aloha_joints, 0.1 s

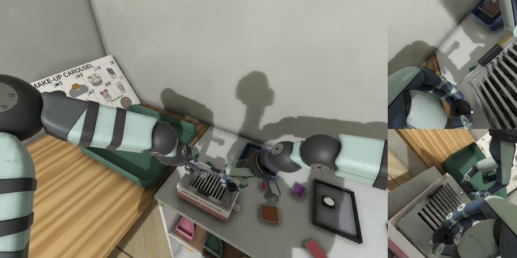R joints 124 37 56 114 30 -13 -75, 457 -58 109, -1 1 -100, 36 93 1, 19, tips 13 23 104, 20 55 105, 5 56 105, -8 36 47. L joints 132 20 49 115 45 10 -12, 509 77 105, -1 1 -100, -98 21 1, 20, tips 13 -22 104, 20 -54 105, 6 -56 105, -9 -36 47. Torso joints 649. Base. Camera 139 12 592, 75 11 -65, 15 -99 0
[2.301, 0.341, 0.854, 2.001, 0.779, 0.176, -0.204, 0.25, 0.013, -0.022, 0.104, 0.020, -0.054, 0.105, 0.006, -0.056, 0.105, -0.009, -0.036, 0.047, 2.157, 0.650, 0.986, 1.993, 0.525, -0.225, -1.306, 0.24, 0.013, 0.023, 0.104, 0.020, 0.055, 0.105, 0.005, 0.056, 0.105, -0.008, 0.036, 0.047, 0.649, 0.000, 0.000, 0.000]

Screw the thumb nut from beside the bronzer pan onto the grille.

[2.294, 0.332, 0.854, 1.999, 0.778, 0.183, -0.199, 0.06, 0.013, -0.033, 0.101, 0.019, -0.049, 0.104, 0.005, -0.049, 0.103, -0.009, -0.036, 0.047, 2.154, 0.655, 0.982, 2.002, 0.522, -0.217, -1.309, 0.05, 0.014, 0.039, 0.099, 0.019, 0.046, 0.103, 0.004, 0.047, 0.102, -0.008, 0.036, 0.047, 0.649, 0.000, 0.000, 0.000]
